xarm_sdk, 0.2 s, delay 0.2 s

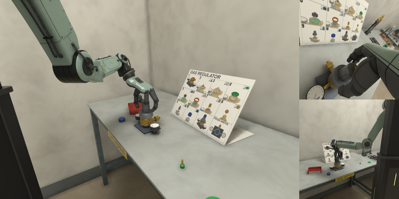R 319 460 922, 1 1 -100, 89 -46 0, 80, tips 20 7 148, 31 106 150, 8 106 150, -14 48 79. Base. Camera 365 -385 1235, -3 95 -31, 100 1 -6
arm.set_servo_cartesian([318.7, 460.0, 922.2, 179.9, -0.6, 62.6])
arm.set_gripper_position(588)
arm.move_thumb(19.7, 6.9, 148.4)
arm.move_index(30.9, 105.5, 150.1)
arm.move_middle(8.1, 105.7, 149.9)
arm.move_ring(-13.7, 48.5, 79.3)
base.move(0.0, 0.0, 0.0)

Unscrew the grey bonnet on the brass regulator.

arm.set_servo_cartesian([318.9, 460.1, 922.6, 180.0, 0.0, 24.7])
arm.set_gripper_position(584)
arm.move_thumb(19.5, 7.2, 148.5)
arm.move_index(30.9, 105.3, 150.1)
arm.move_middle(8.1, 105.5, 149.9)
arm.move_ring(-13.8, 48.7, 78.6)
base.move(0.1, 0.0, 0.0)
